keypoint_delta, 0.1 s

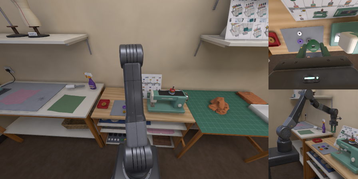R 14 538 720, 0 100 0, 100 0 -4, 48. Base. Camera 776, 0 62 79, 100 0 0

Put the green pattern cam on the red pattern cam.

R546473494509500499490500499 B500500500
